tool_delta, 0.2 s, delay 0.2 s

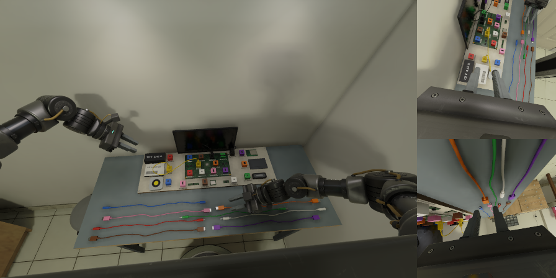R 107 773 238, -79 61 -6, 7 0 -100, 29. L -315 588 420, 61 79 5, 8 0 -100, 29. Base. Head -5 52. Camera 826, 0 79 62, 100 0 0

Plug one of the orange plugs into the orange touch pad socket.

R503499520500500500497 L500500500
